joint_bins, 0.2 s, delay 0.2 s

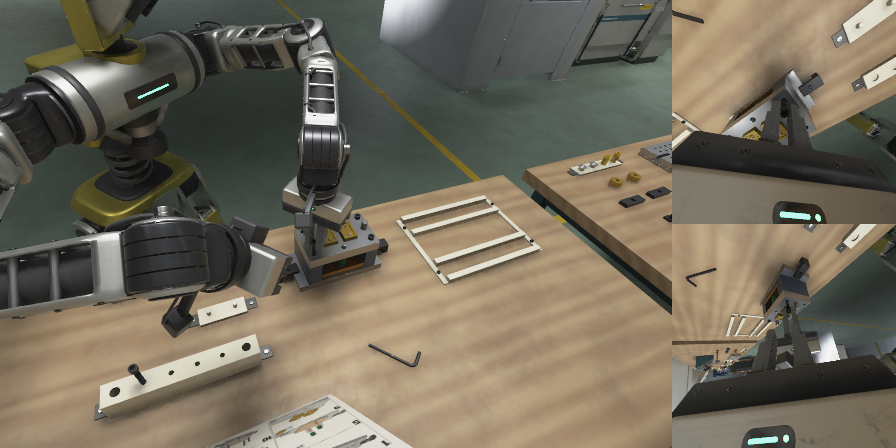R joints 87 52 -71 82 -56 83 -57, 500 -180 239, 0 69 -72, -100 0 0, 21. L joints 106 0 -110 66 113 -80 151, 492 -36 132, -1 0 -100, -100 -1 1, 12. Torso joints 409. Base. Camera 696 -438 627, -27 66 -70, 89 45 8

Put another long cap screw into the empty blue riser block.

128 128 128 128 128 128 128 48 126 128 127 128 126 130 129 0 128 128 128 128
